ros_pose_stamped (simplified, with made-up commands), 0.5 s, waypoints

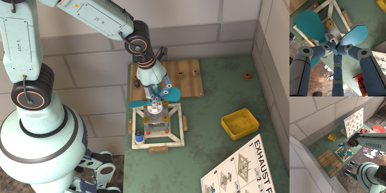R 360 -74 184, 17 -5 -98, 23 -97 9, 6, tips 0 -15 146, 4 4 143, -11 6 146. Base. Camera 215 -779 1035, 8 64 -77, 96 -25 -10
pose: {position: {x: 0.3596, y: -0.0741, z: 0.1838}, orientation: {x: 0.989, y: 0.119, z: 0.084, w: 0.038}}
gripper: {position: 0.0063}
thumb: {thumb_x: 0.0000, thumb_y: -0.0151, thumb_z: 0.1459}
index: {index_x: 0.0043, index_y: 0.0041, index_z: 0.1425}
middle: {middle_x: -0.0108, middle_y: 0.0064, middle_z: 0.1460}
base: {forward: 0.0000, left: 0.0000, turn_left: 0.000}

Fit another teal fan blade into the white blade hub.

pose: {position: {x: 0.3600, y: -0.0759, z: 0.1769}, orientation: {x: 0.994, y: 0.091, z: 0.049, w: 0.023}}
gripper: {position: 0.0000}
thumb: {thumb_x: 0.0000, thumb_y: -0.0002, thumb_z: 0.1379}
index: {index_x: -0.0009, index_y: 0.0036, index_z: 0.1396}
middle: {middle_x: 0.0029, middle_y: -0.0122, middle_z: 0.1339}
base: {forward: 0.0001, left: 0.0001, turn_left: 0.000}
